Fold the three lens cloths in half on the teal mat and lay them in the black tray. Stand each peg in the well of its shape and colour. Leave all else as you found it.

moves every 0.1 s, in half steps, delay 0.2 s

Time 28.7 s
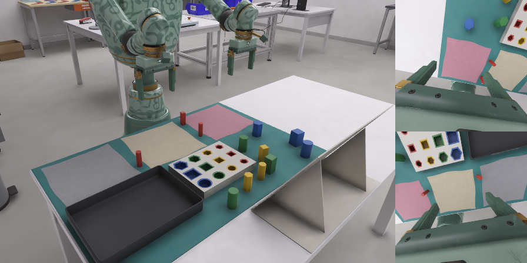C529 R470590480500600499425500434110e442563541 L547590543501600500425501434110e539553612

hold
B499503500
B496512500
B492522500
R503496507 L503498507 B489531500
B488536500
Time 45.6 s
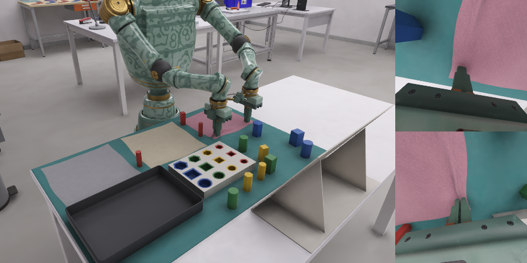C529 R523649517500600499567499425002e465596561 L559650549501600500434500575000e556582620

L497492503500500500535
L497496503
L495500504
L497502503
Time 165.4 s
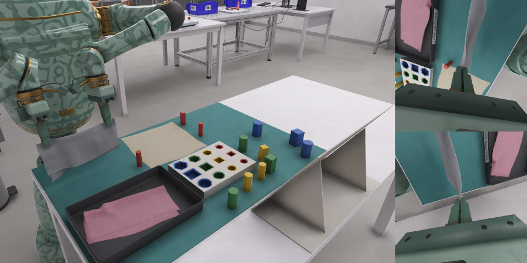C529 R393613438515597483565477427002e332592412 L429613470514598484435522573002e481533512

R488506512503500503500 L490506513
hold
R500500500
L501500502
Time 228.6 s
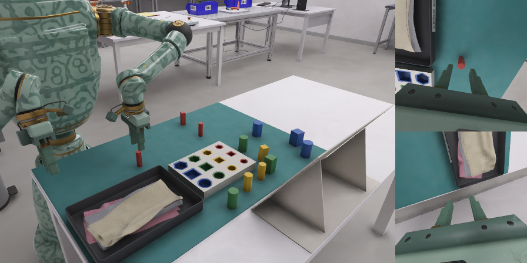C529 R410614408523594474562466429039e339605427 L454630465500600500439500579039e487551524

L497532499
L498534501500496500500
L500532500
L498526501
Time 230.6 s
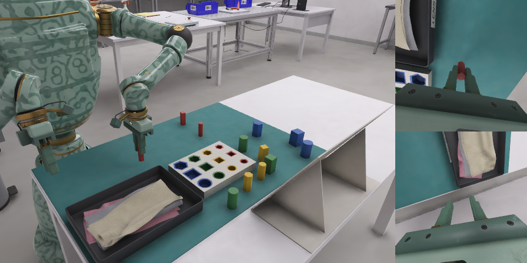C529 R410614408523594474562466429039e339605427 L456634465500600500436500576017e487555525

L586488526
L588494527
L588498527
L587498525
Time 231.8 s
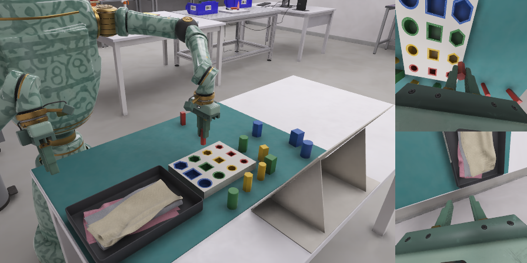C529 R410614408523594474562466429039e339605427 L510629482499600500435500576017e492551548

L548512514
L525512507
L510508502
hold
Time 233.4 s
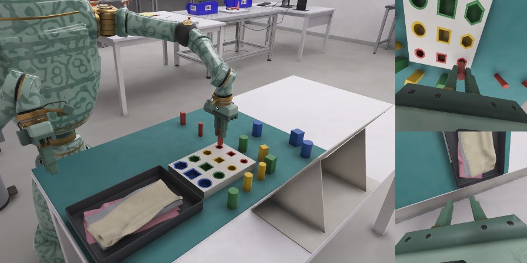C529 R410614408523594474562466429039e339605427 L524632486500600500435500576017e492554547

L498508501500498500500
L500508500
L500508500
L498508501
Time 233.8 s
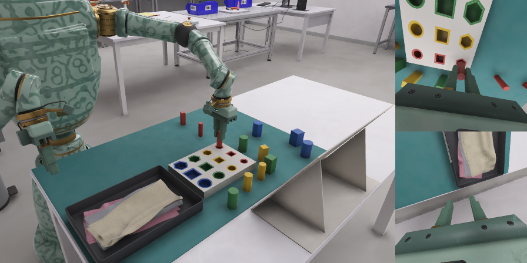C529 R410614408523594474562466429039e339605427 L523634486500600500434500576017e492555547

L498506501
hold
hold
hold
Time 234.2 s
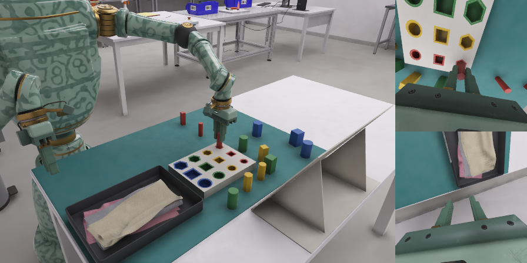C529 R410614408523594474562466429039e339605427 L523635486500600500434500575017e492556546

L500504500
L500510500
L498514501
L500512500
L500510500
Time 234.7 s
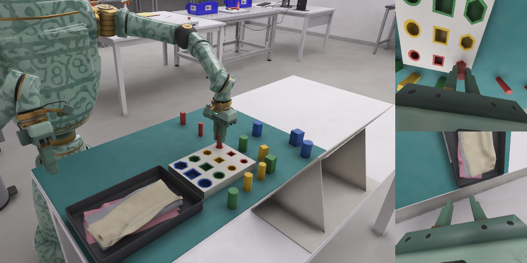C529 R410614408523594474562466429039e339605427 L523637486500600500434500576017e492557546

L498508501
L498508501
L500506500
hold
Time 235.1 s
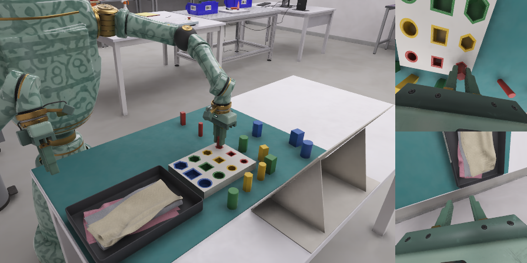C529 R410614408523594474562466429039e339605427 L523640486500600500434500575017e491558545

hold
L500504500500500500513
hold
hold
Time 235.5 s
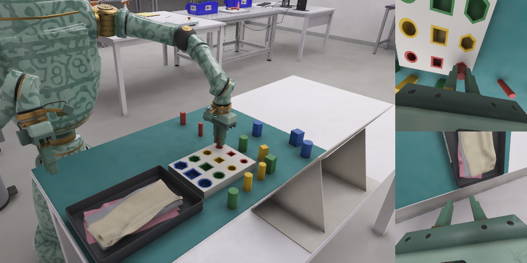C529 R410614408523594474562466430039e339605427 L523640486500600500434500575017e491559545

hold
hold
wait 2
L499482503
L499464503
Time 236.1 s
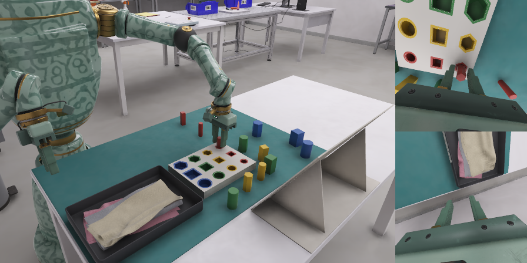C529 R410614408523594474562466429039e339605427 L523640486500600500434500576030e491559545

L497450503498498501500
L496446506496492502503e506466524
L491460515494482501500
L485480522490472502500
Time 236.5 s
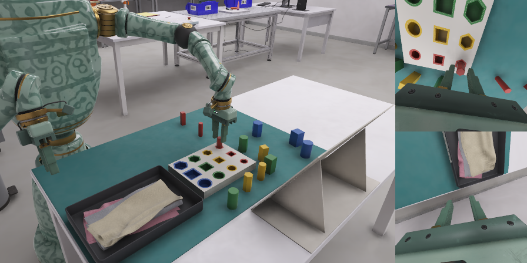C529 R410614408523594474562466429039e339605427 L523634486500600499434500575030e492556547

L483492527488468503500
L483496527486466504500
L485498526486466504500
L485500526486466504503
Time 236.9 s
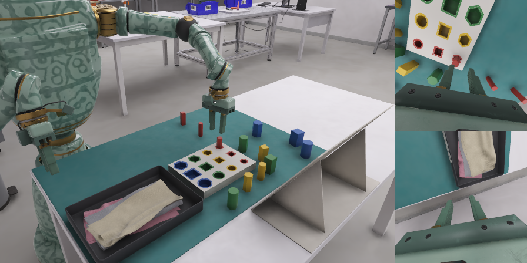C529 R410614408523594474562466429039e339605427 L521629490500600493422504562033e493552557

L485500526488468503500
L485500526488468503500
L485500526486468504500
L485500526486466504500
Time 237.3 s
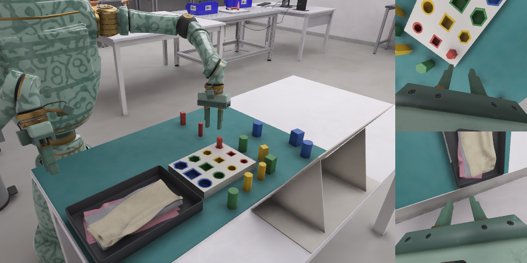C529 R410614408523594474562466429039e339605427 L517628495501599483409508540036e491551568

L485500526488466503500
L485500526488468503500
L487500525486468504503
L487498525486468504500
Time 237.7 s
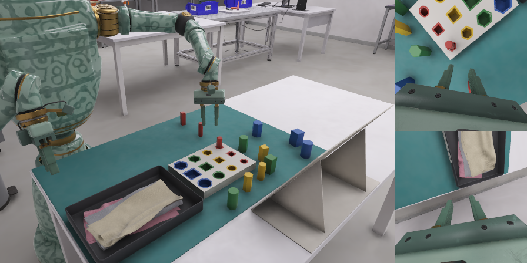C529 R410614408523594474562466429039e339605427 L514629501504597474401508515036e489551579

L488498527486468504500
L486500528488466503500
L486500528488466503500
L486500528488468503500
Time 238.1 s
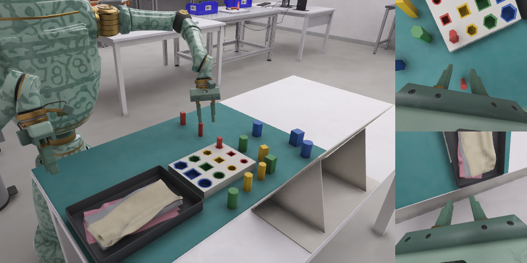C529 R410614408523594474562466429039e339605427 L512628506509594467401506490039e485550588

L486502528488470503500
L488504527488472503500
L490504522492480501500
L492502517496488500500
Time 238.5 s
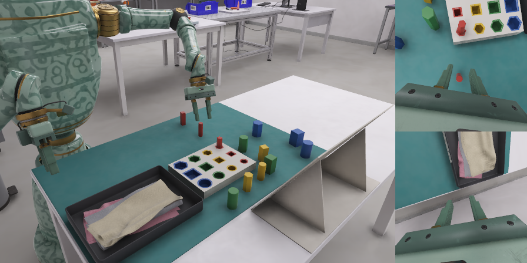C529 R410614408523594474562466429039e339605427 L509629512516591462406502466039e480549596

L494500507498494501500
L499500503
L500500500500500500500
hold
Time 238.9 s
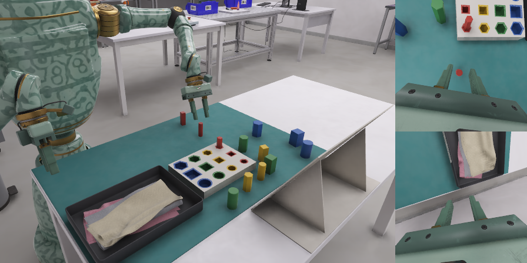C529 R410614408523594474562466429039e339605427 L507629516520589460410500456039e478548600

hold
L500508500
L501518502
L503526501
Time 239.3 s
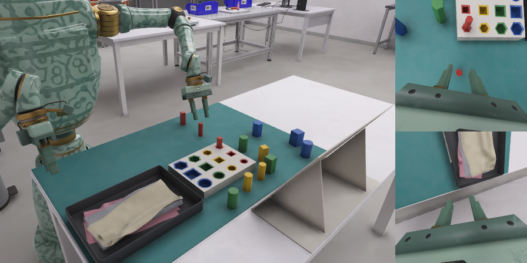C529 R410614408523594474562466430039e339605427 L507630515520589460410500456039e478548600

L502532499
L500534500
L501534502
L498526501
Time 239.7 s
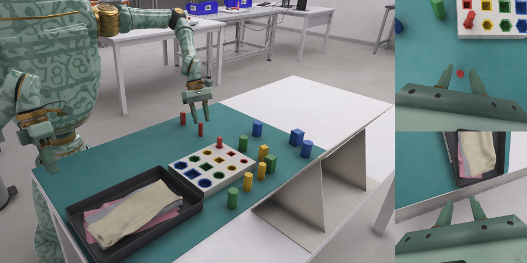C529 R410614408523594474562466429039e339605427 L508635515520589460410500456039e479550598

L498518501
L500508500
hold
hold
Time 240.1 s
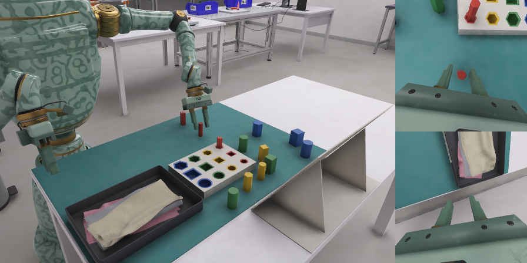C529 R410614408523594474562466430039e339605427 L508641516520589460410500456039e481552595

L498498501500500500461
hold
hold
L500500500
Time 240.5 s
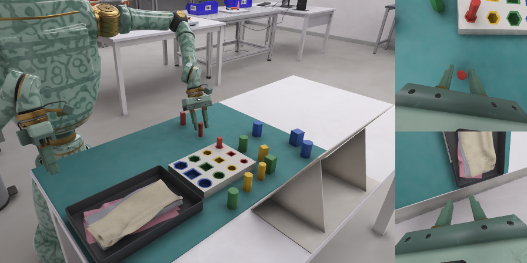C529 R410614408523594474562466430039e339605427 L508641516520589460410500456020e481551595

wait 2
L500484500
L503466497
L508444488500496500500
L513432479500494500500
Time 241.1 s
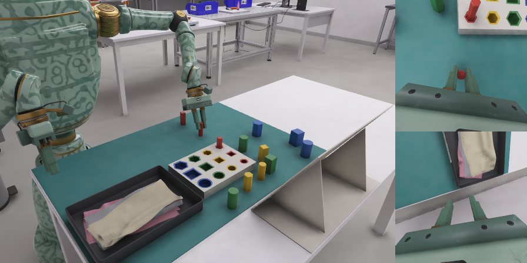C529 R410614408523594474562466429039e339605427 L508640516520589460410500456017e481551596

L520428467500492500500
L529434457500490500500
L538456442500486500500e529494452
L547482429500484500500e537502429
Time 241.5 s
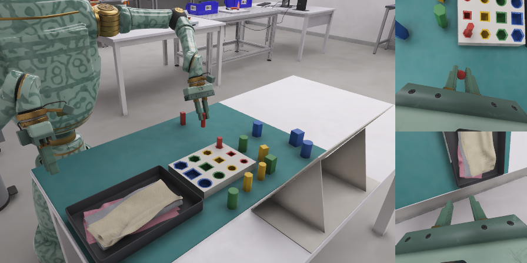C529 R410614408523594474562466430039e339605427 L511627511522589460412500452017e480549597

L553494422499484498500e536508419
L549500424500482500500e533508416
L551498423499482498500
L553498422499482498500
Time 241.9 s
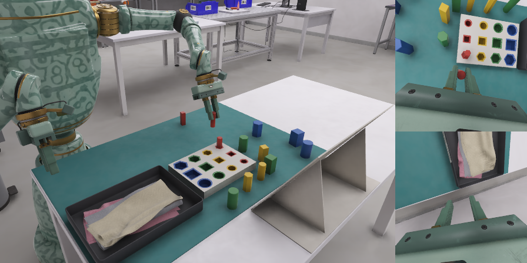C529 R410614408523594474562466430039e339605428 L520621497525589463418500443017e487549583

L553498422499484498500
L551500423499484498500
L550506425499484498500
L546514430499484498500
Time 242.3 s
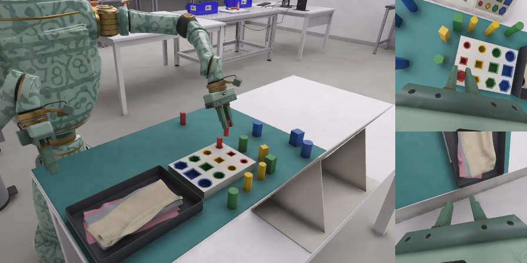C529 R410614408523594474562466430039e339605427 L532621481530589466426500433017e492551564

L538532442499488498500
L528546455499492498500
L518544472
L511532486499498498500
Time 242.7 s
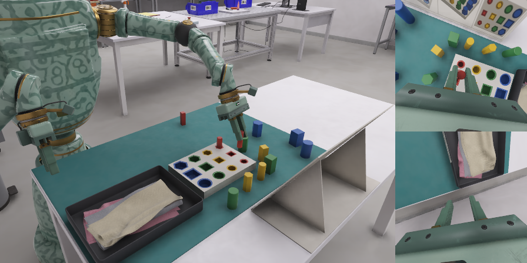C529 R410614408523594474562466429039e339605427 L542624466533589470433500426017e492555544

L505518496
hold
hold
hold
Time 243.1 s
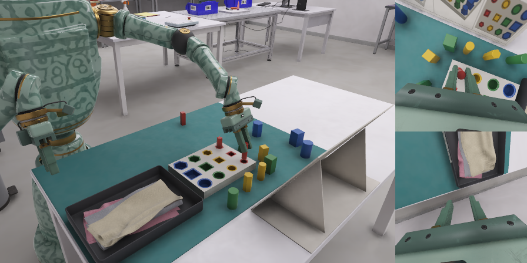C529 R410614408523594474562466430039e339605427 L545631461534589470435500424017e489560536

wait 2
L499504503
L500508504
L500510504
L499508503
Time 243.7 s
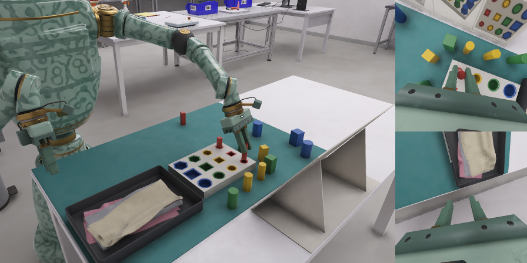C529 R410614408523594474562466429039e339605427 L545632462535589470435500424017e489560536

L498508501
L498508501
L498508501
L500506500
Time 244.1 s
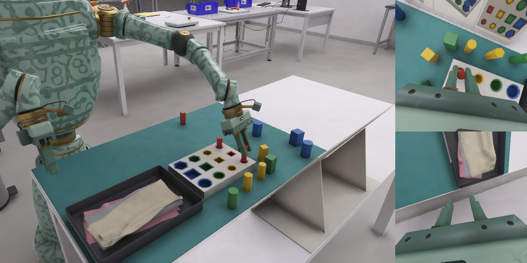C529 R410614408523594474562466429039e339605427 L545634462535589470435500424017e489561536

hold
hold
hold
hold
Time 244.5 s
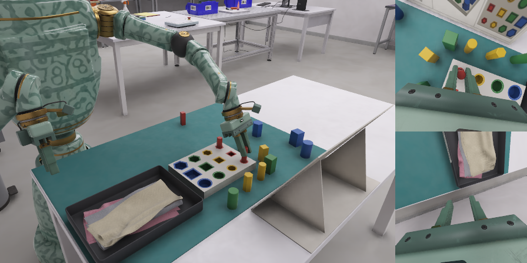C529 R410614408523594474562466429039e339606427 L545636462535589470435500424017e489562535

L499504503
L499512503
L499516503e496502491
L499514503
L499510503
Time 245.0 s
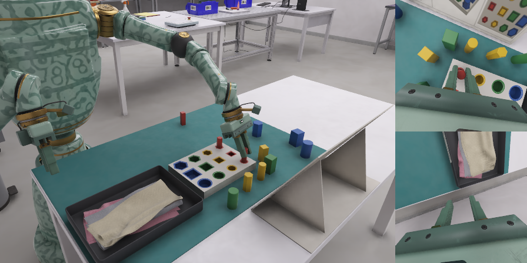C529 R410614408523594474562466429039e339605427 L545637462535589470435500424017e489563535

L496510502
hold
hold
L499504503501500502513
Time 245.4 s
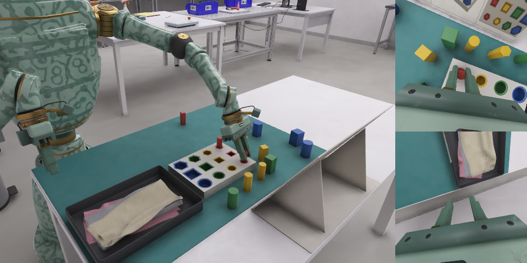C529 R410614408523594474562466429039e339605427 L545639462535589470435500424017e488563534

hold
hold
hold
hold
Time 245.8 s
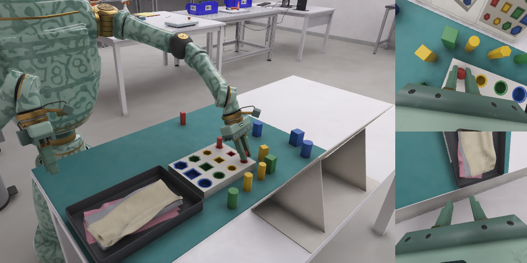C529 R410614408523594474562466429039e339605427 L545639462534589470435500424017e488563534

hold
hold
L498498501
hold
hold
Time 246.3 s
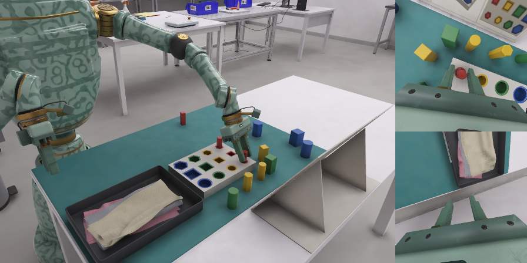C529 R410614408523594474562466430039e339605427 L545640462534589470435500424030e488564534

L500490500
L498478501
L498466501
L498458501
L497456503
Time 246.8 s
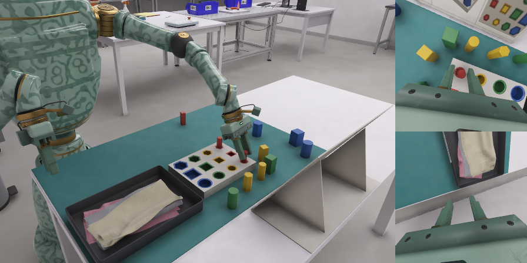C529 R410614408523594474562466429039e339605427 L544637462534589470435500424030e488563534

L490462513503502501503
L473472538503506503500
L456484563504510505500
L447492578506512504500
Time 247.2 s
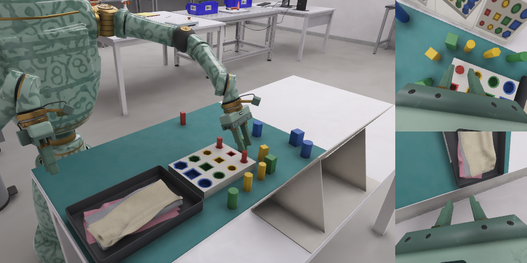C529 R410614408523594474562466429039e339605427 L543629464534590471434500425033e490558539

L445498579507512506500e505480585
L442502578507512506500e499480581
L442502578507514506503
L443502580507514506500
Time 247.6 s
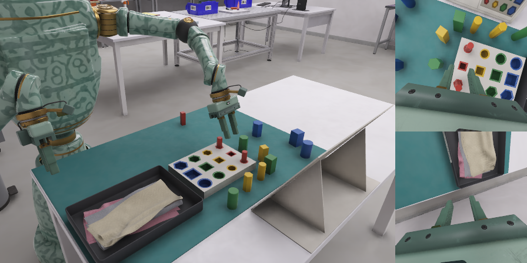C529 R410614408523594474562466429039e339605427 L532627480529591472428501430033e492554557

L444504581508512508500
L443504580508512508500
L441504580507514506500
L441504580507514506500
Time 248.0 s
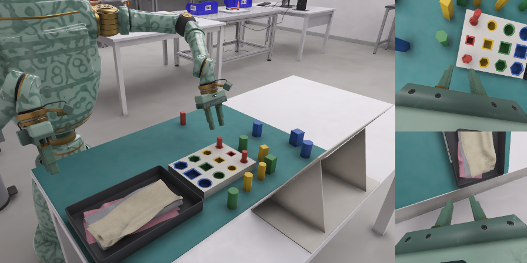C529 R410614408523594474562466430039e339605427 L520628496523594474422502437036e490551574

L443504580508512508503
L443504580508512508500
L443504580507514506504
L444504581507514506500
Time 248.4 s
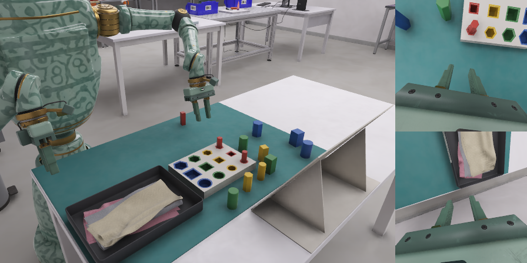C529 R410614408523594474562466429039e339605427 L508628513517596476416501445036e484549590

L444504581507512506500
L443506580507510506500
L447506573506510504500e451490557
L459506560504508505500
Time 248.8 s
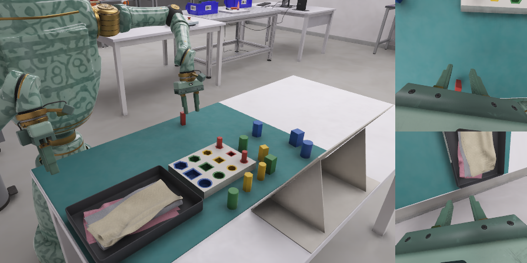C529 R410614408523594474562466429039e339605427 L496629530512597479412501453040e475547604

L470504541503506503500
L484502522
hold
hold
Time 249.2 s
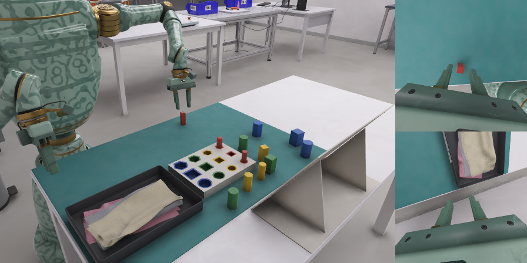C529 R410614408523594474562466430039e339605427 L488630541509598481409501458040e466545613

hold
hold
L500508500500498500500
L502516499500496500500
L502526499500494500500
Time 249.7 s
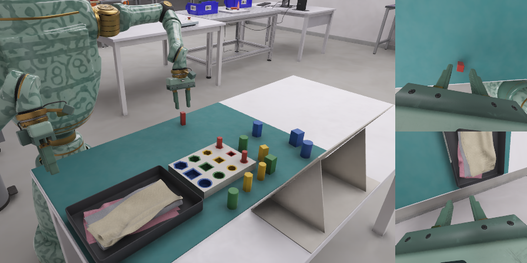C529 R410614408523594474562466429039e339605427 L488630541509598481409500458040e465544614

L500532500500492500500
L500534500
L500532500
L500524500
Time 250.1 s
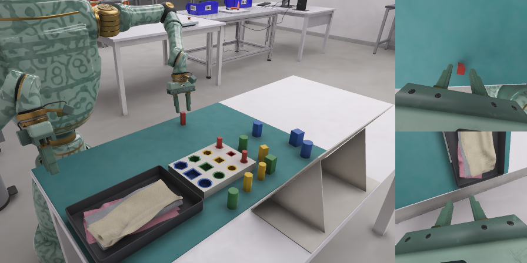C529 R410614408523594474562466429039e339605427 L488635541510598482411500454040e468545612

L498516501
L500508500
hold
hold
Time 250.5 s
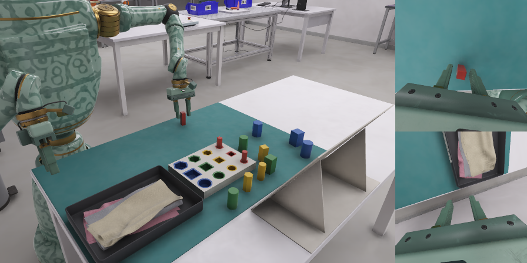C529 R410614408523594474562466430039e339605427 L488641541510598482411500453040e470546609

L498498501500500500460
hold
hold
L500500500
